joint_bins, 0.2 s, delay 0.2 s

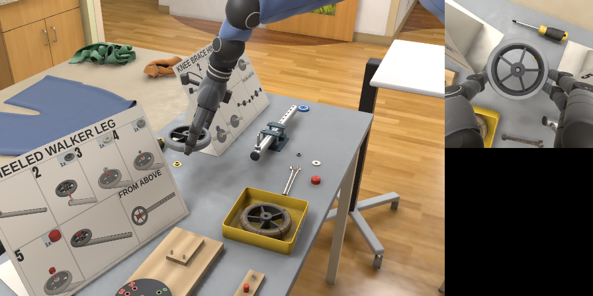R joints 114 30 -114 99 -60 6 -138, 875 -71 966, 28 17 -95, 49 -87 -2, 111, tips 0 -71 176, 15 66 178, -15 59 178. Torso joints 603. Base. Camera 115 740 1585, 55 -66 -51, -77 -64 1

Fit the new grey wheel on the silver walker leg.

132 143 125 140 125 127 125 162 128 128 128 128 128 128 128 128 128 128 128 128 128
